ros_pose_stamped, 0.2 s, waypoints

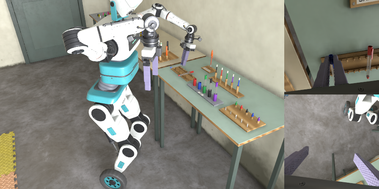R 338 -370 327, 0 0 -100, 0 100 0, 128. L 381 409 40, -17 -16 -97, 64 -77 1, 11. Base. Camera 592 -1340 890, -25 80 -54, 96 27 -4
right_pose: {position: {x: 0.3380, y: -0.3699, z: 0.3274}, orientation: {x: 0.000, y: -1.000, z: 0.000, w: 0.000}}
right_gripper: {position: 0.1280}
left_pose: {position: {x: 0.3810, y: 0.4091, z: 0.0398}, orientation: {x: 0.933, y: 0.340, z: -0.105, w: 0.045}}
left_gripper: {position: 0.0107}
base: {forward: 0.0000, left: 0.0000, turn_left: 0.000}

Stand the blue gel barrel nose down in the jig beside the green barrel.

right_pose: {position: {x: 0.3377, y: -0.3700, z: 0.3275}, orientation: {x: 0.000, y: -1.000, z: 0.000, w: 0.000}}
left_pose: {position: {x: 0.4023, y: 0.3753, z: 0.1120}, orientation: {x: 0.976, y: 0.165, z: 0.029, w: 0.143}}
left_gripper: {position: 0.0076}
base: {forward: 0.0010, left: 0.0000, turn_left: 0.000}
